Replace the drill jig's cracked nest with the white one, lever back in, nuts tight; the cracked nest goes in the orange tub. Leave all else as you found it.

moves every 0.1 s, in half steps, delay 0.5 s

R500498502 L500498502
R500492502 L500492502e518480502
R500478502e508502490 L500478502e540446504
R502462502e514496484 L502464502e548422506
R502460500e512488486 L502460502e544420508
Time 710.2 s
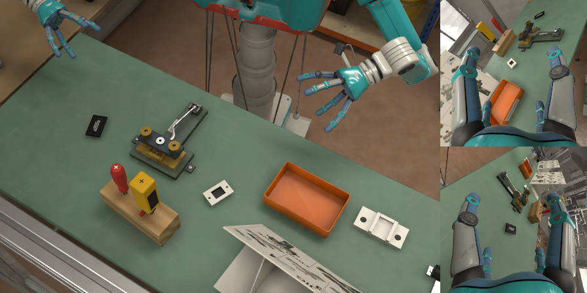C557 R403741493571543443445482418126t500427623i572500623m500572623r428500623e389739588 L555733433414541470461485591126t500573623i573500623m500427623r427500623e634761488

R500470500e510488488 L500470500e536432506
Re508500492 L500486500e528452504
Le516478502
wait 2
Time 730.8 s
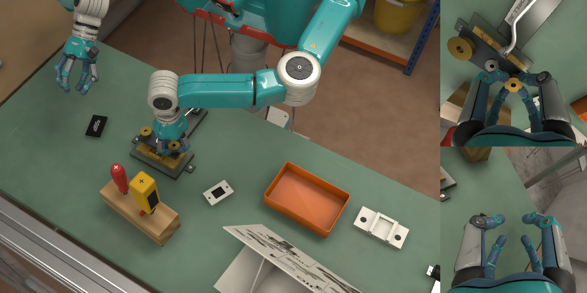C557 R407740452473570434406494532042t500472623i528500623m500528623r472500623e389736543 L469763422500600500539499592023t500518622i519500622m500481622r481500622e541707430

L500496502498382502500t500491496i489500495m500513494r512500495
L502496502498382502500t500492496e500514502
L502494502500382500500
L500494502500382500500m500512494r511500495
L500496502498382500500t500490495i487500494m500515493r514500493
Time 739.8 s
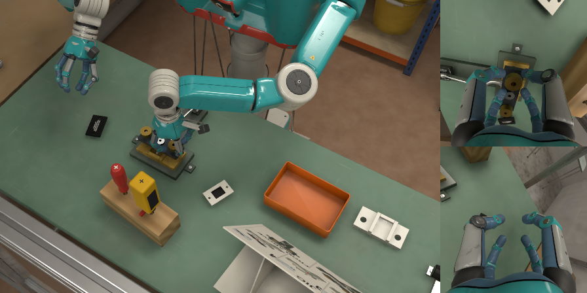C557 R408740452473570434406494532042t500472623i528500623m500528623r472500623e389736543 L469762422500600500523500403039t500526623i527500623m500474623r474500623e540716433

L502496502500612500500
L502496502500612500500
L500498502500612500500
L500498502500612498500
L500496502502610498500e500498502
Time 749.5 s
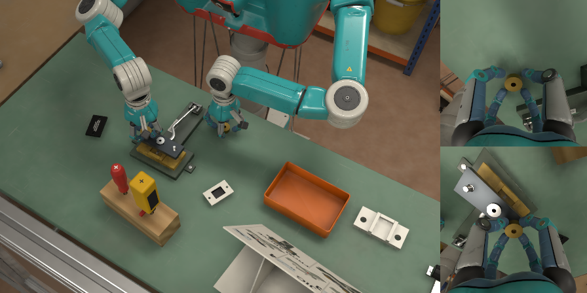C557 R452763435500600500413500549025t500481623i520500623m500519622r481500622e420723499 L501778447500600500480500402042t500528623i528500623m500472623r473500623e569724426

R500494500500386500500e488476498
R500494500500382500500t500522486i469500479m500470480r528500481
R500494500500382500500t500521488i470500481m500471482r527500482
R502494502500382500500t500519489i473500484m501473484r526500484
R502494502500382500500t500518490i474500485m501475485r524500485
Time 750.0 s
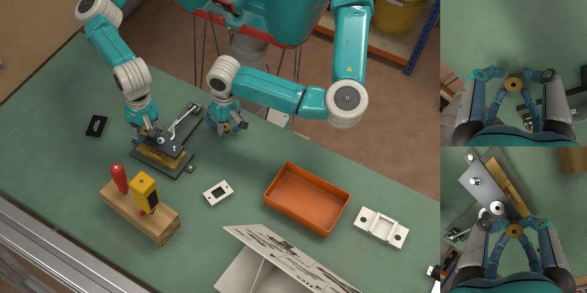C557 R452763435500600500401500515023t500482623i520500622m500519622r483500622e419721499 L501778447500600500480500402042t500528623i528500623m500472623r472500623e569724426

R502494500500382500500
R502494502500382500500m501475485e494480498
R502494502500380500500
R502494502500380500500
R502494502500382500500t500517491i476500487m501476487r523500487
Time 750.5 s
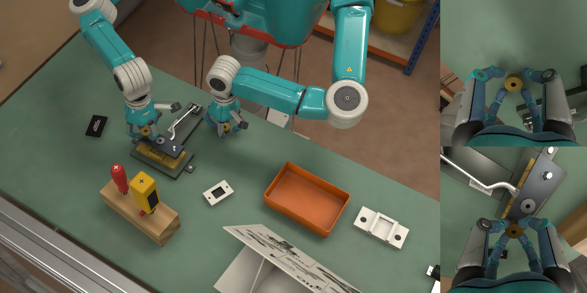C557 R451763435500600500443500418023t500482622i519500622m500519622r482500622e417717499 L501778447500600500480500402042t500528623i528500623m500472623r472500623e569724426

R502494502500382500500t500513494i481500491m501482491r518500491
R502494502500382500500t500512494i483500492m501484492r516500492
R502494502500382500500t500511494i484500492m501484492r515500492 L500496502
R502494502500382502500t500508496i489500495m501490495r510500495e498484498
R502494502500382502500t500507497i491500496m501492497r509500496
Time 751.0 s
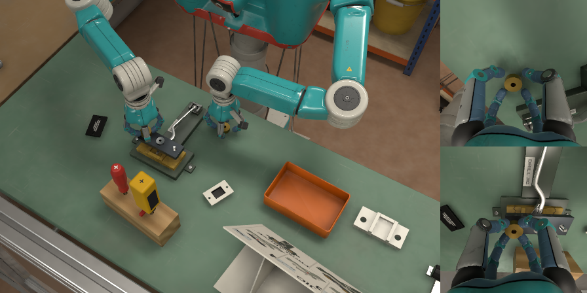C557 R451763435500600500550500413024t500482623i519500622m500519622r482500622e416713498 L501778447500600500480500402042t500528623i528500623m500472623r472500623e569724426

R502494502500382500500m501492497r508500496
R502496502500382500500t500507497m501492497
R502496502500382500500m501492497
R502494502500382502500
R502494502500380502500t500505498i493500498m501494498r506500498e498486500
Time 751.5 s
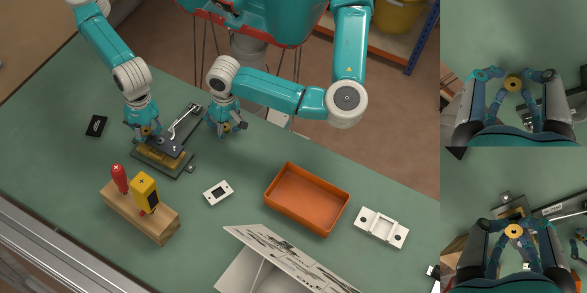C557 R451763435500600500600500507025t500481623i520500623m500519622r481500622e415709498 L501778447500600500480500402042t500528623i528500623m500472623r472500623e569724426

R500494502500380500500t500502499i498500499m500498499r502500499
R500496502500390500500t500499500i501500500m500501500r499500500
R500496502500432500500t500498500i502500500m500502500r498500500
R500496502500476500500t500496500i503500500m500503500r497500500
Rt500495500i504500500m500504500r496500500
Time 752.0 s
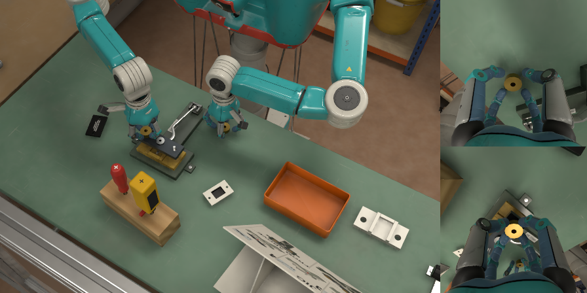C557 R452763435500600500538500593026t500481623i520500623m500520623r481500622e415707498 L501778447500600500480500402042t500528623i528500623m500472623r472500623e569724426

Rt500495500i504500500m500504500r495500500
Rm500503500
R502498502500508500500m500502500r497500501
R502496502500550500500 L502490502
R500496502500594500500m500501500 L502480502
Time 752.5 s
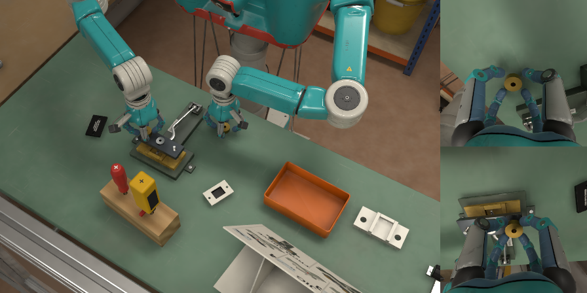C557 R451763435500600500485500599033t500477623i523500623m500523623r478500622e415706498 L501778447500600500480500402042t500528623i528500623m500472623r472500623e569724426

R500496502500614500500e500502500 L500462502
R502498502500618500500 L500448502
R502496502498618500500 L502438500
R502498502498618500500 L502432500
R500496502500618500500 L502430498
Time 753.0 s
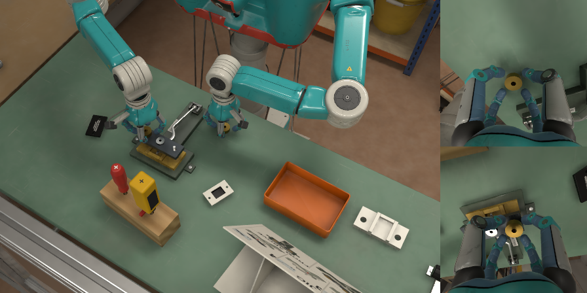C557 R451763435500600500522500598039t500473623i526500623m500526623r474500623e415707498 L501776447500600500480500402042t500528623i528500623m500472623r472500623e569723425

R500498502500618500500e502504500 L502436494t500504500i504500501m500496500r496500501
R500498502500620500500 L506456472498498504500t500513500i513500501m500488500r487500501
R502496502500620500500 L510476448494496510500t500516500i516500500m500485500r484500500
R502498500500618500500 L512492432490494520500m500488500
R502498500500618500500 L512500422486492532500
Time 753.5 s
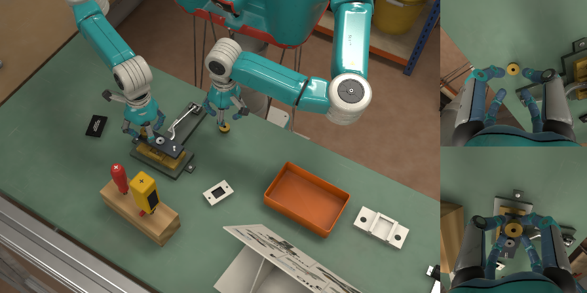C557 R451763435500600500597500523040t500473623i526500623m500527623r474500623e415709498 L501760447500600500480500402042t500528623i528500623m500472623r472500623e568715423

R500498502498618500500 L512502420484490540500
R500496504498618500500e498506502 L514500422482488546500i501500500
R500496502500618500500 L514498428480488548500
R500496502500618498500 L514494436482488548500
R502498502500618498500 L514490450484490544500
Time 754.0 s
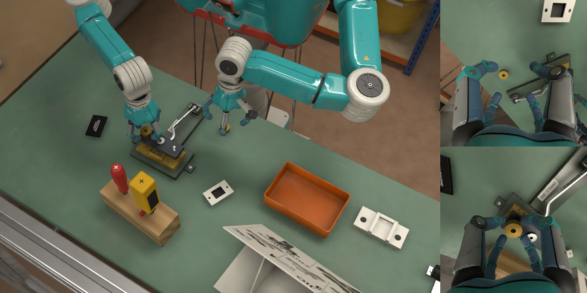C557 R451763435500600500563500422040t500473623i526500623m500527623r474500623e416712498 L502755432485599493485490402073t500544623i543500623m500457623r457500623e580712422

R502498502500618500500 L512490464486492538500
R502498502500618500500 L510492476490494528500
R500498502500620500500 L506494486494496516500
R500498502500618500500e504512502 L502496496498498508500
R500498502500618502500t500504500i496500500m500496500r505500500
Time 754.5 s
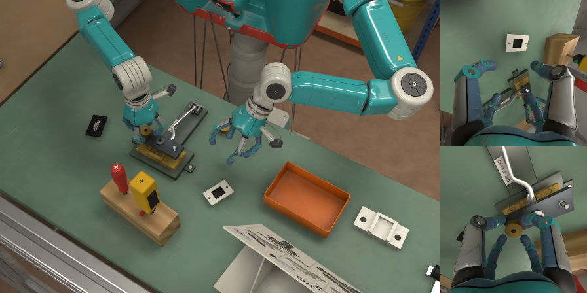C557 R451763435500600500458500409040t500473623i526500623m500527623r474500623e417715498 L505754412448581474504472404074t500544623i544500623m500456623r456500623e605717428

R500498502500618502500t500505500i495500500m500495500
R502500502498610500500t500505500i495500500r506500500
R500498502498570500500t500504500i495500500m500495500
Rt500505498i492500497m500492497r509500497
Rt500512494i482500491m500483492r518500491
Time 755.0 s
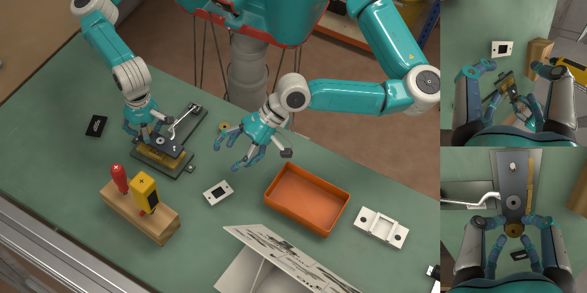C557 R451763435500600500400500499038t500474623i526500623m500526623r474500623e419719499 L506753408437571468512468406074t500544623i544500623m500456623r456500623e611720432

R502498502500492500500t500512494m500484492
R502496502500450500500t500510496i485500493m500486494r515500493
R500494502500406500500t500510496i484500493m500486494
R502494502500386500500t500510495i484500492m500486493r515500492e488476498
R502494502500382500500t500510495
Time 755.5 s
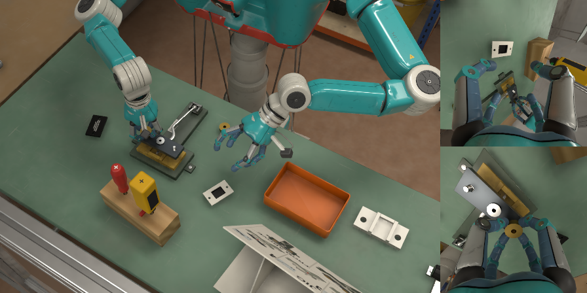C557 R451763435500600500413500550025t500481622i520500623m500519622r482500623e420722499 L506753408437571468512468406074t500544623i544500623m500456623r456500623e611720432

R502494502500382500500t500509496i485500493m500487494r514500493
R502494502500382500500
R502494502500380500500i486500493m500488494r513500494
R502494502500382500500t500510495i484500492m500486493r515500493
R502494502500382500500t500508496i487500494m500488494r512500494
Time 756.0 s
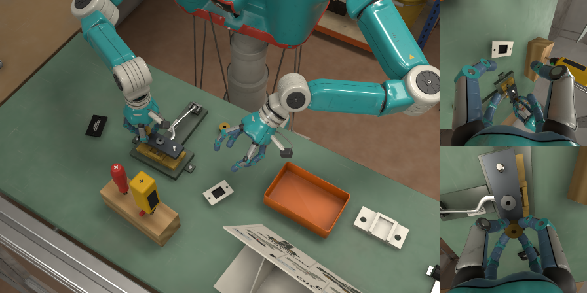C557 R451763435500600500404500471024t500481622i519500622m500519622r482500622e418718499 L506753408437571468512468406074t500544623i544500623m500456623r456500623e611720432

R502494502500382500500t500509496i485500493m500486494r514500493e496480496
R502494502500382500500t500508496i487500494m500488494r512500494
R502494502500380500500t500510496i485500493m500486494r515500493
R502494502500382500500t500508496i487500494m500488494r513500494
R502494502500382500500t500510496i485500493m500486494r515500493
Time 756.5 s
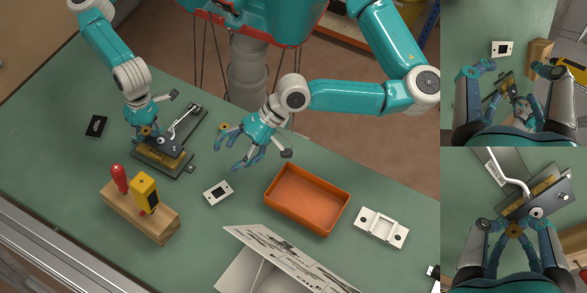C557 R451763435500600500484500401024t500481622i519500622m500519622r482500622e416715499 L506753408437571468512468406074t500544623i544500623m500456623r456500623e611720432

R502494502500382502500t500511495i483500492m500485493r517500492
R502494502500380502500t500509495i486500493m500487493r514500493
R502494502500382500500t500508496i488500494m500489495r512500494e496484500
R502494502500382500500i489500495m500490496r511500495
R502494502500382500500i487500494m500489495r513500494
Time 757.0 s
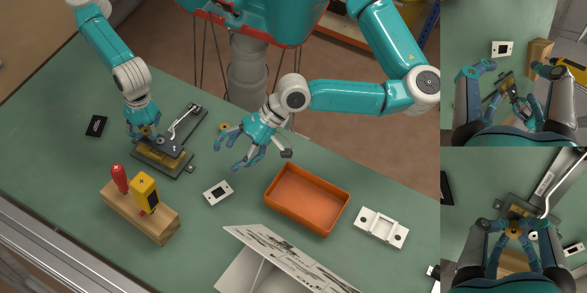C557 R451763435501600500582500443024t500481622i519500622m500519622r482500622e416711498 L506753408437571468512468406074t500544623i544500623m500456623r456500623e611720432

R500494502500382500500t500509496i486500494m500488494
R500494502500382500500
R500494502500382500500t500507497i489500495m500490496r510500495
R500494502500380500500t500502499i496500499m500497499r504500499
R500494502498390500500t500499500i501500500m500501500r499500500e496490500
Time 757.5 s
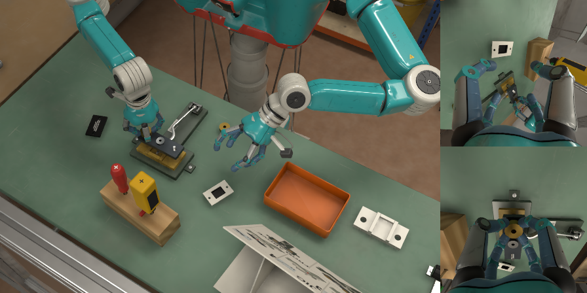C557 R451763435500600500587500549024t500481622i519500622m500519622r482500622e415708498 L506753408437571468512468406074t500544623i544500623m500456623r456500623e611720432

R502494502498432500500t500498500i502500500m500502500r498500500
R500496502500476500500t500497500i503500500m500503500r497500500
R500498502t500496500i504500500m500504500r496500500
hold
Rt500497500i503500500m500503500r496500500
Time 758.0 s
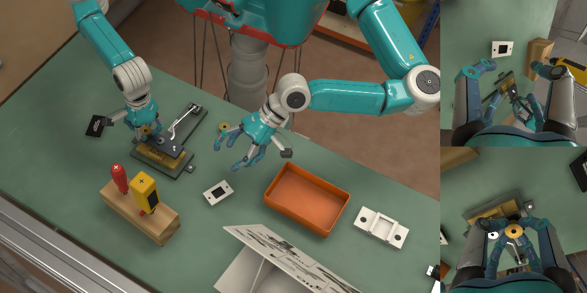C557 R451763435500600500496500600026t500480623i520500623m500520623r481500623e415706498 L506753408437571468512468406074t500544623i544500623m500456623r456500623e611720432

R502498502500508500500m500502500r497500500
R502496502500550500500m500502500r497500500
R500494502500594500500t500499500i501500500
R500496502500614500500
R500498502500618500500e500502500
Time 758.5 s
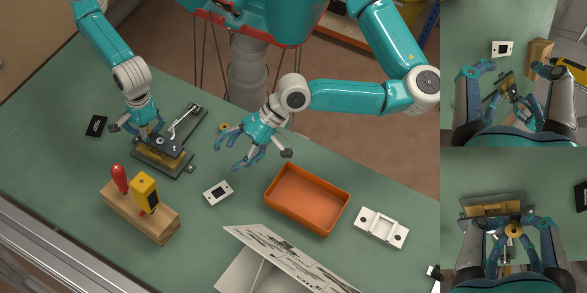C557 R451763435500600500486500599036t500475623i525500623m500524623r476500623e415706498 L506753408437571468512468406074t500544623i544500623m500456623r456500623e611720432

R502498502500618500500
R500496500500618500500
R500498502500618500500
R500496502500618500500
R502498502500618500500
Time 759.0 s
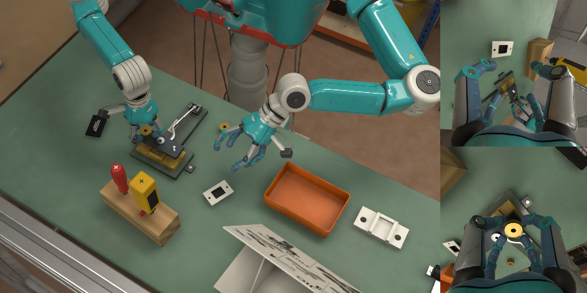C557 R451762435500600500562500579039t500474623i526500623m500526623r473500623e415707498 L506753408437571468512468406074t500544623i544500623m500456623r456500623e611720432

R502498502500618500500e502506500
R502498502500620500500
R500496502500618500500
R500498502500618500500
R500498500500618500500
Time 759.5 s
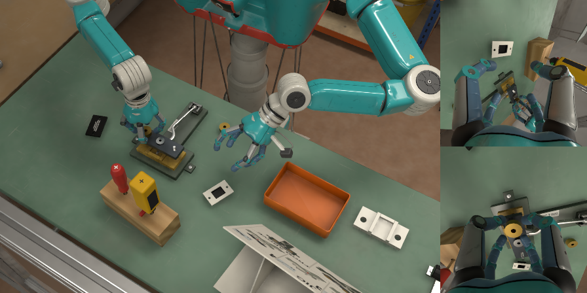C557 R451762435500600500598500479039t500474623i526500623m500526623r473500623e415710498 L506753408437571468512468406074t500544623i544500623m500456623r456500623e611720432

R500496502500618500500
R500496502498618500500e502510500
R502498502498618500500
R502498502500618500500
R502498502500618500500e504508500
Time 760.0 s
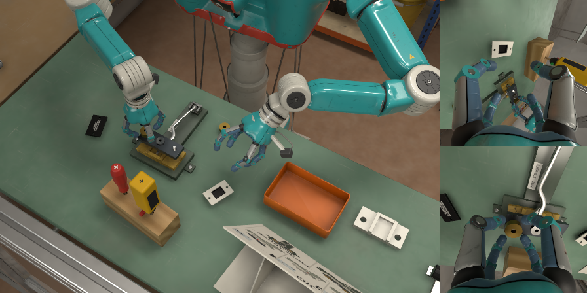C557 R451762435500600500523500403039t500474623i526500623m500526623r473500623e416713498 L506753408437571468512468406074t500544623i544500623m500456623r456500623e611720432

R500498502500618500500
R500496502500618500500
R500498502500618500500t500503500i496500500m500497500r504500500
R502498502498618500500i495500500m500496500
R502500502498610500500t500504500i495500500r505500500
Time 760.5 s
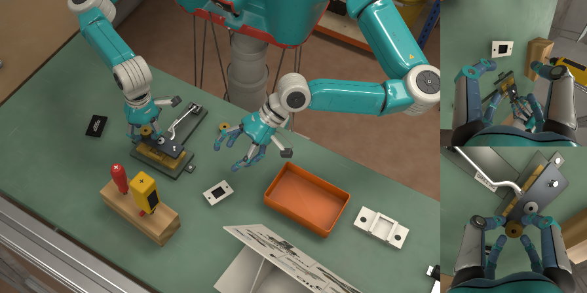C557 R452762435500600500423500437039t500474623i526500623m500526623r473500623e417716498 L506753408437571468512468406074t500544623i544500623m500456623r456500623e611720432

R500498502500570500500t500504500i495500500m500496500r505500500
Ri497500500m500496500
R502498502500504500500i496500498m500497499r504500498
R502498502500492500500t500507497i487500494m500488495r512500495
R500498502500450500500t500511494i481500490m500483491r517500491
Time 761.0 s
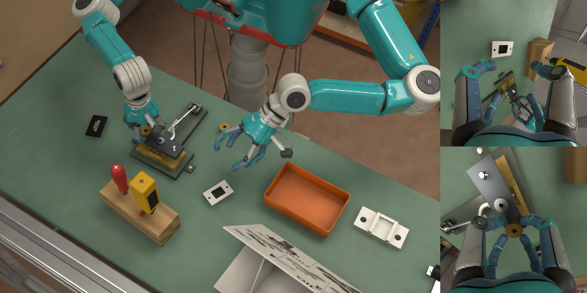C557 R452763435500600500408500540033t500477623i522500623m500523623r477500623e419721499 L506753408437571468512468406074t500544623i544500623m500456623r456500623e611720432

R500496502500406500500t500512493i479500488m500481490r519500490e490480498
R502494502500386500500i479500489
R502494502500382500500
R502494502500382500500t500511495
R502494502500380500500
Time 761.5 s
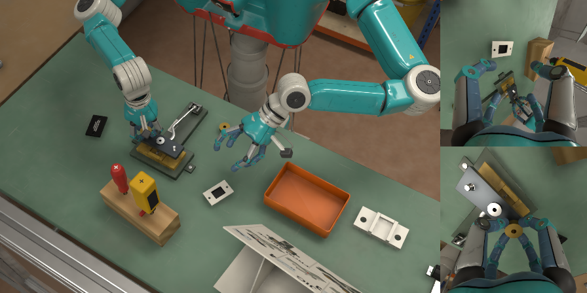C557 R451763435500600500406500535024t500481622i519500622m500519622r482500622e419721499 L506753408437571468512468406074t500544623i544500623m500456623r456500623e611720432

R502494502500380500500t500512494i478500488m500481490r519500489
R502494502500382500500t500511495i480500490m500483491r518500491e494482498
R502494502500382500500t500512494i478500488m500481490r519500489
R502494502500382500500t500511495i480500490m500483491r518500491
R502494502500382500500t500512494i479500488m500481490r520500489
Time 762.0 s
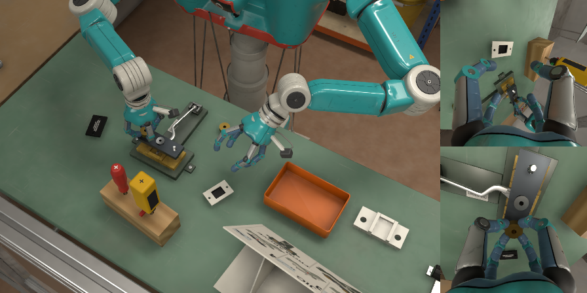C557 R451763435500600500426500432024t500481621i519500622m500518621r482500622e417716498 L506753408437571468512468406074t500544623i544500623m500456623r456500623e611720432

R502494502500382500500t500514493i476500486m500478488r522500487
R502494502500382500500t500516491i473500483m500476485r525500484
R502494502500382500500t500517490i472500482m500475484r526500483e496482498
R502494502500380500500
R502492502500382502500t500515492i475500485m500478487r523500486
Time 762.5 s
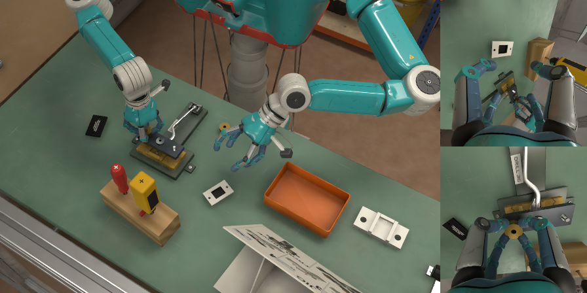C557 R451763435500600500529500404024t500481621i519500622m500518621r482500622e416713498 L506753408437571468512468406074t500544623i544500623m500456623r456500623e611720432

R502492502500382502500t500512494i479500488m500482490r519500489
R502492502500382500500
R500492502500380500500t500514492i476500486m500479488r522500487
R500494502500382500500t500517491i473500484m500476486r525500485
R500492502500382500500t500517490i472500482m500475484r526500483e496486502
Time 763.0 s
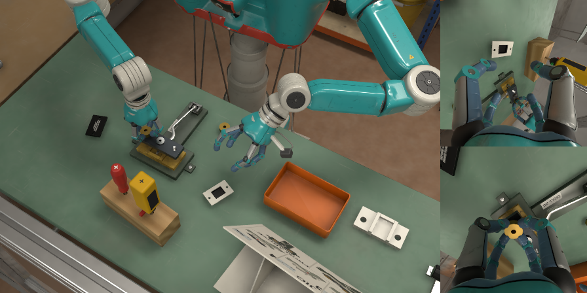C557 R451763435500600500599500484023t500481621i519500622m500518621r482500621e415709498 L506753408437571468512468406074t500544623i544500623m500456623r456500623e611720432

R500492502500382500500t500513493i478500488m500480489r520500489e496486502
R502492502498380500500t500505498i492500497m500493497r507500497e498488498
R502492502498390500500t500499500i501500500m500501500r499500500
R500494502500432500500t500498500i502500500m500502500r498500500
R500494502500476500500t500497500i503500500m500503500r497500500
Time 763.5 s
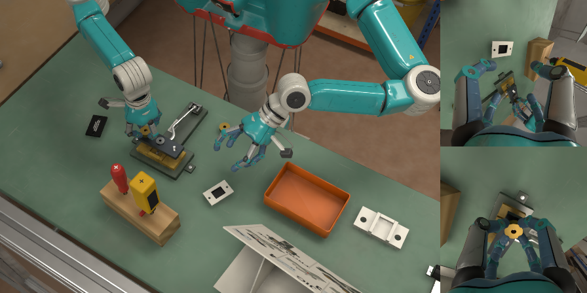C557 R451763435500600500558499582023t500481621i519500622m500518621r482500621e415707498 L506753408437571468512468406074t500544623i544500623m500456623r456500623e611720432

Rt500497500
Rt500498500r498500500
R502498502500508500500t500498500i503500500m500503500r496500500
R502498502500550500500t500498501i503500500m500504501r496500501
R502498502500594500500t500497501i503500500
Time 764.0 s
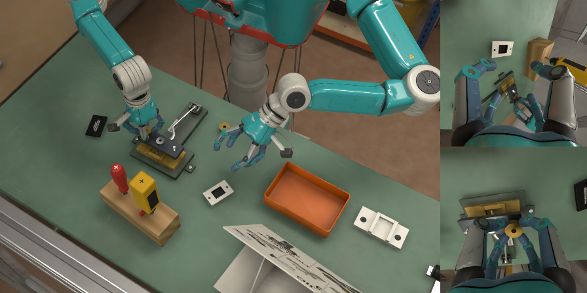C557 R451762435500600500486500599029t500479622i522500623m500521622r479500622e415705498 L507753408437571468512468406074t500544623i544500623m500456623r456500623e611720432

R500496502500612500500r498500501
R500496502500618500500
R500498502500618500500m500501500r499500500e502502498
R502498502500618500500i501500500r499500500
R500496500500620500500
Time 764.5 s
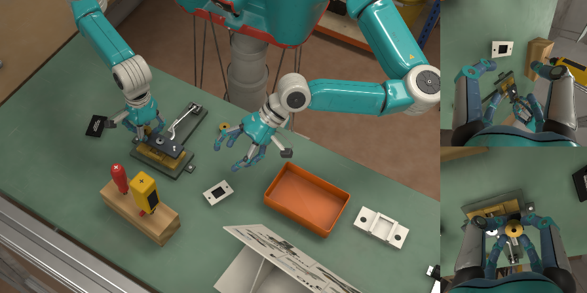C557 R452762435500600500522500598037t500475623i525500623m500525623r475500623e415706498 L506753408437571468512468406074t500544623i544500623m500456623r456500623e611720432

R500498502500618500500
R500498502500618500500
R502498502500618500500
R502498502500618500500e502506500
R502496502498618500500
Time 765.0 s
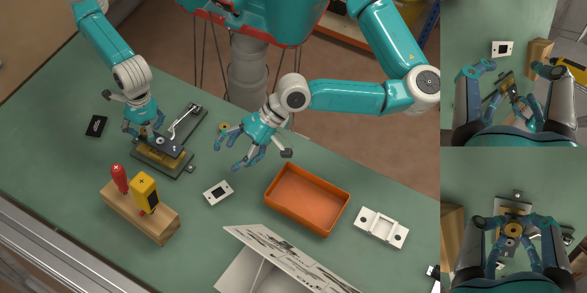C557 R452762435500600500597500523039t500474623i527500623m500526623r474500623e415708498 L506753408437571468512468406074t500544623i544500623m500456623r456500623e611720432

R500496502498618500500
R500498502500620498500
R500498502500618498500
R500498502500618500500
R502496502500618500500e502504500
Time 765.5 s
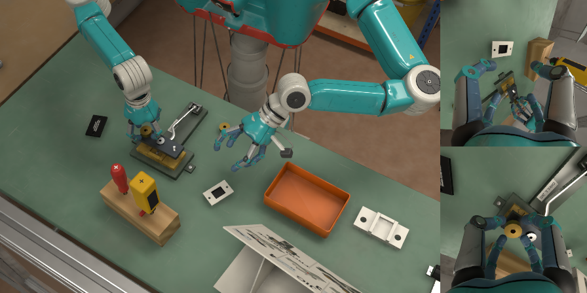C557 R452762435500600500563500423039t500474623i527500623m500526623r474500623e415710498 L506753408437571468512468406074t500544623i544500623m500456623r456500623e611720432

R500498502500618500500
R500496500500618500500
R502498502500618500500
R502498502500618500500
R500498502500618500500t500503500i497500500m500497500r504500500
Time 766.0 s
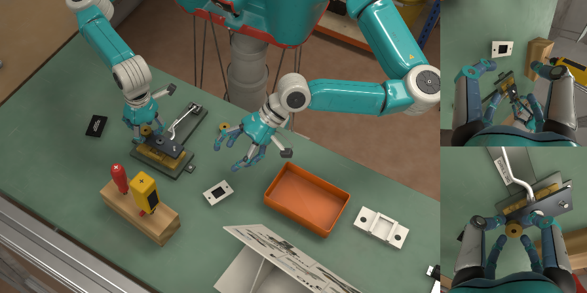C557 R452762435500600500458500409039t500474623i527500623m500526623r474500623e416714498 L506753408437571468512468406074t500544623i544500623m500456623r456500623e611720432

R500500502500620500500t500504500i496500500m500496500r505500500
R500500502500610502500t500504500i496500500
R500498502500568502500t500504500i496500500m500496500r505500500e502506502
R502496502498524500500t500503500i496500500m500496500
Rt500504498i493500497m500493497r508500497
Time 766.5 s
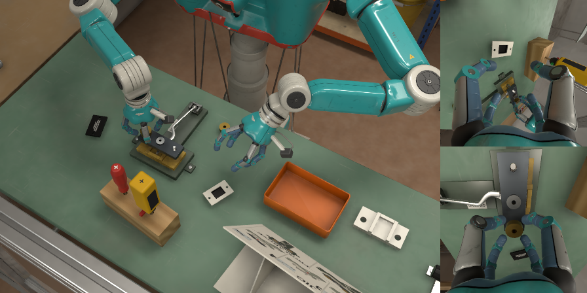C557 R451762435500600500400500499038t500474623i526500623m500526623r474500623e418718499 L506753408437571468512468406074t500544623i544500623m500456623r456500623e611720432

R500496502500492500500t500512495i482500492m500483492r518500491
R500496500500450500500t500517491i475500486m500476486r524500485
R500496500500406500500t500513493i480500489m500481490r519500489
R502494502500386500500t500512494i482500491m500482491r518500490
R502494502500382500500m500483491r518500491
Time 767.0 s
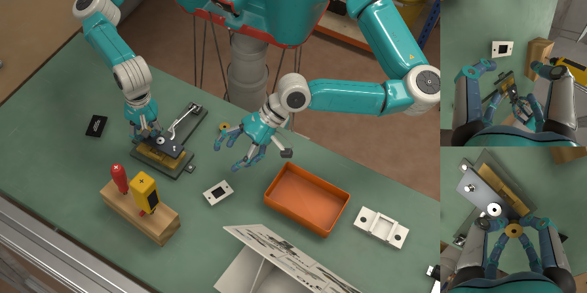C557 R452762435500600500413500550027t500480623i521500623m500520623r481500623e419720499 L506753408437571468512468406074t500544623i544500623m500456623r456500623e611720432

R502494500500382500500e492478498
R502494502500382500500
R502494502500382500500
R502494502500380500500
R502494502500380500500
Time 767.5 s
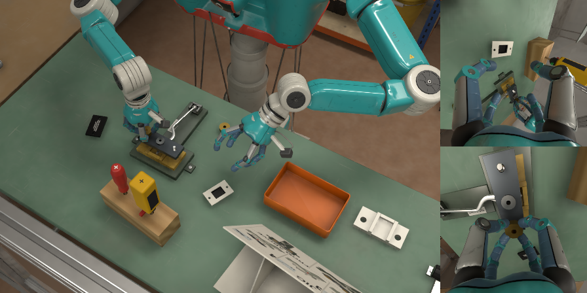C557 R451763435500600500404500471024t500481622i519500622m500518622r482500622e418718499 L506753408437571468512468406074t500544623i544500623m500456623r456500623e611720432

R504494502500382500500
R504494502500382500500t500513493i480500489m500481489r520500488
R502494502500380500500t500515492i478500487m500478488r523500486e496482498
R502494502500380500500t500517491i475500485m500476486r525500484
R502494502500382500500t500517490
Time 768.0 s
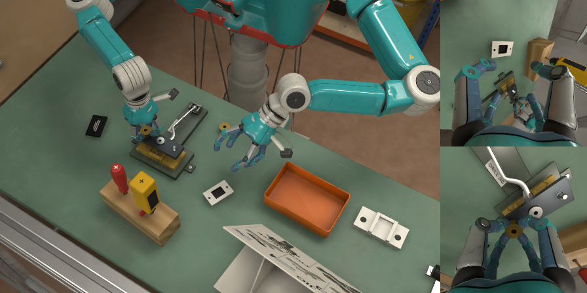C557 R451762435500600500484500401024t500481622i519500622m500519622r482500622e416713498 L506753408437571468512468406074t500544623i544500623m500456623r456500623e611720432

R502492504500382500500t500515492i478500488m500479489r522500487
R502494504500382502500t500516491i476500486m500477487r524500486
R502494502500382502500t500517490i475500485m500476485r526500484
R502492504500382500500e498484498
R502492504500382500500
